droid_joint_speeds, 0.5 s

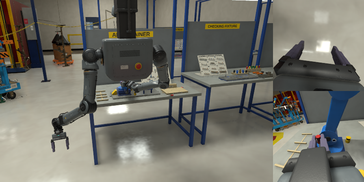R joints 27 26 -63 86 33 -18 37, 645 -81 922, 96 26 -11, 26 -97 0, 16. L joints -17 4 43 74 4 -84 -54, 72 530 595, -42 -4 -91, 9 99 -8, 94. Torso joints 449. Base. Camera -1269 287 1456, 92 -25 -31, -27 -96 -2

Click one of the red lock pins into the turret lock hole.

[0.01, -0.03, -0.02, -0.07, 0.02, 0.03, -0.06, 1.00, 0.00, 0.00, 0.00, 0.00, 0.00, 0.00, 0.00, 0.00, 0.000, 0.000, 0.000, 0.000]
